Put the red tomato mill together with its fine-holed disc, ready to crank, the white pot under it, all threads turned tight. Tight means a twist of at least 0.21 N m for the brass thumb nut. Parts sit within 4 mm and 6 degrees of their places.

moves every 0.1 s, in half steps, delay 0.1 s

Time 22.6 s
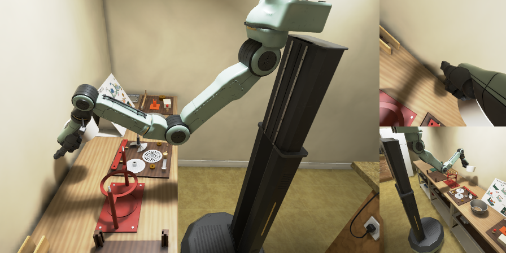C532 R405643418523595519403524498000t567619593i530553574m506557573r484557581e496617429

R502498499503500500500i500501498m501501497r500500498
Ri500501498r500500498 B495500500
Ri500501498r500500498 B483500500
Ri500501498m500501497r500500498 B469500499
R510492502i500501498r500500498 B459500497
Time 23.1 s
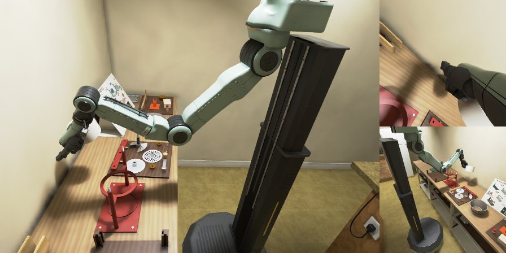C532 R411644417524595520403525498000t567619593i529553572m507556572r484557579e503617429

Ri500501498r500500498 B454500496
Rt502499500i500501498m500501497r500500498 B455501496
Rt506498501r500500498 B462501497
Rt508497502i501501498r500500498 B473500500
Rt510496502m500501497r500500498 B488500502
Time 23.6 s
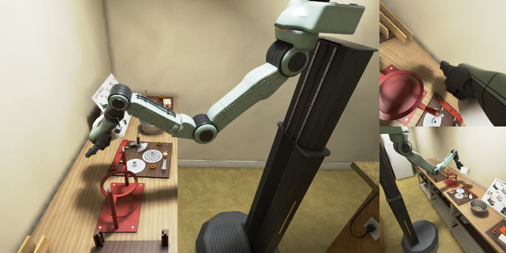C532 R434642422523595519403524499000t573617594i529552570m506555570r484556577e525617433

Rr500500498
Rr500500498
Rr500500498
Rm500501497r500500498
Rr500500498
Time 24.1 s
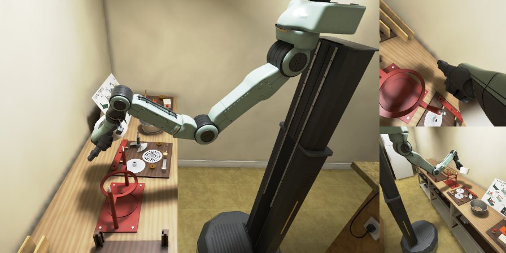C532 R433643422524595519403524498000t580614595i530551569m506554568r484555575e525617433

Rr500500498
Rr500500498
Rr500500498
Rr500500498
Rm500501497r500500498
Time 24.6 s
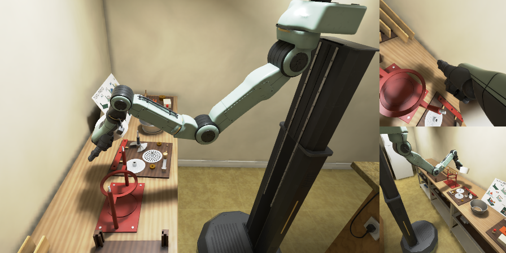C532 R433643422524595519403524498000t580614595i530551569m506554567r484554573e525617433

R517498502498494501500
R533500506497486503500r500500498
R556502511494478502500
R575502516491472502500r500500498
R586504517490468503500
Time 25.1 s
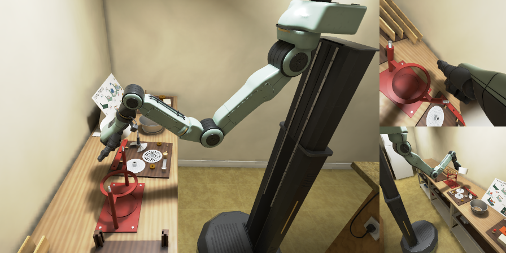C532 R445643424518597518404521482000t580614595i530551569m506553566r484554571e534626437

R588508516490466503500r500500498
R585516513490464500500
R584520511490464500500m500501497r500501498
R583524510488464502500
R582528508488464502500r500501498
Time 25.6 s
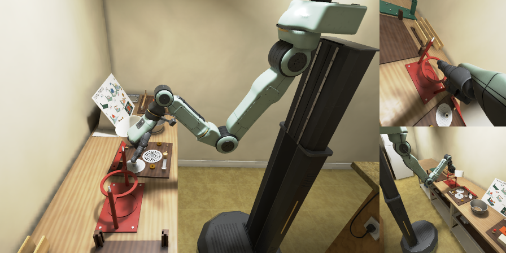C532 R468648427509599512416514448000t580614595i530551568m506553565r484554570e555638446

R580534507490466500500
R579540502490466500500r500501498
R577544499488464502500
R574548499488464502500
R574550499488464502500r500501498
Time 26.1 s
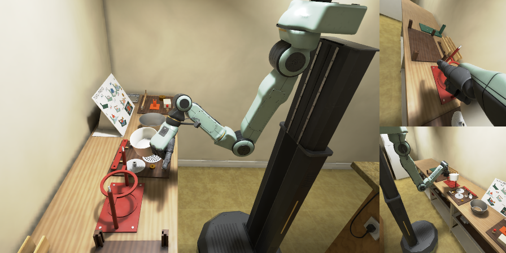C532 R490659427504600503438505422000t580614595i530551568m506553565r484554569e576645450

R573550497488464502500
R569552493488464502500
R561554486488464502500r499501498
R547554475488466502500
R533556465490466503500
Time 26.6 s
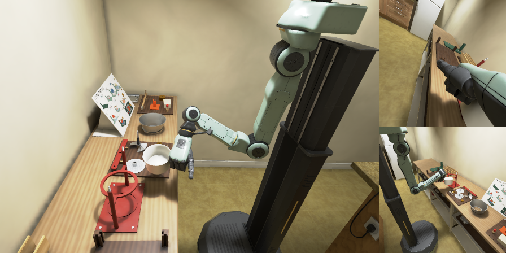C532 R507674423502600493468494405000t580614595i530551568m506553565r484554568e592647449

R519556454490464503500r500501498
R505554447490464503500
R487548449490468503500
R468540454490472503500r500501498
R444528466494482502500
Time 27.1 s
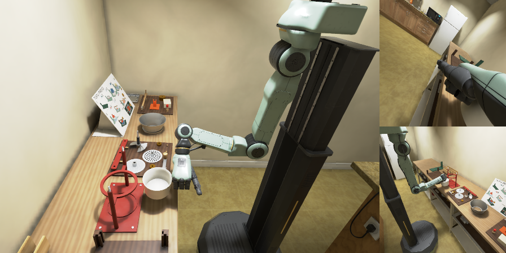C532 R507688409504599484500484401000t580614595i530551568m506553565r484553567e585646449

R425518478497494503500
R416510489r500501498
R417504496
R432500499
R455500498r500501498
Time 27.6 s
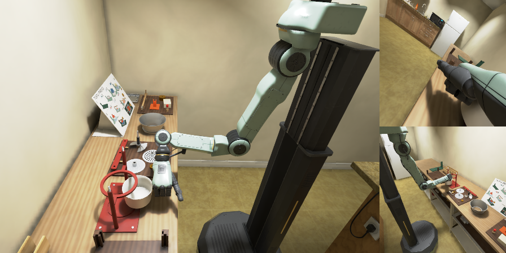C532 R486692406505598483503483402000t580614595i530551568m506553565r484553567e563641448

R477498501
hold
Rr500501498
hold
hold
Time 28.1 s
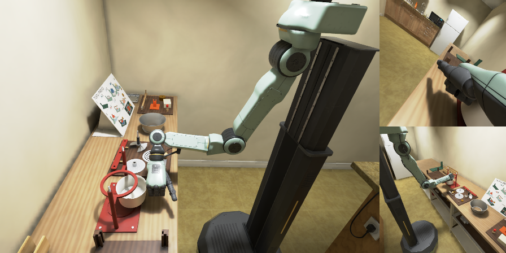C532 R483692406504598483502483401000t580614595i530551568m506553564r484553566e560641448

hold
Rr500501498
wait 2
R488504495497500500500
R476508489494500499500
R467508485496502498500
